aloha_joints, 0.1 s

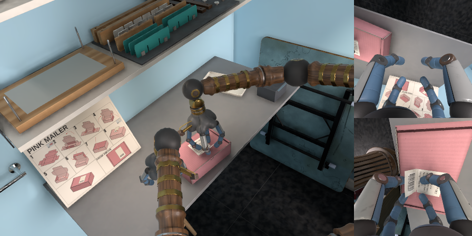R joints 15 71 -77 71 78 -100 109, 733 0 996, -21 4 -98, 55 -82 -15, 57, tips 0 -39 179, 39 0 178, 0 38 179, -35 0 178. L joints 55 74 -85 106 64 -85 15, 751 268 1057, 31 -5 -95, -79 55 -28, 68, tips 0 43 179, 44 0 179, 0 -44 179, -44 0 179. Torso joints 415. Base. Camera 226 671 1940, 52 -53 -67, -78 -61 -13
[0.952, 1.295, -1.482, 1.853, 1.122, -1.484, 0.270, 0.35, 0.000, 0.043, 0.179, 0.044, 0.000, 0.179, 0.000, -0.044, 0.179, -0.044, 0.000, 0.179, 0.269, 1.238, -1.349, 1.236, 1.370, -1.751, 1.910, 0.29, 0.000, -0.039, 0.179, 0.039, 0.000, 0.178, 0.000, 0.038, 0.179, -0.035, 0.000, 0.178, 0.415, 0.000, 0.000, 0.000]

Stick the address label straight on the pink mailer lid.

[0.952, 1.295, -1.482, 1.853, 1.122, -1.483, 0.270, 0.35, 0.000, 0.044, 0.179, 0.043, 0.000, 0.179, 0.000, -0.044, 0.179, -0.044, 0.000, 0.179, 0.269, 1.237, -1.348, 1.240, 1.371, -1.753, 1.914, 0.30, 0.000, -0.039, 0.179, 0.042, 0.000, 0.179, 0.000, 0.040, 0.179, -0.039, 0.000, 0.179, 0.415, 0.000, 0.000, 0.000]
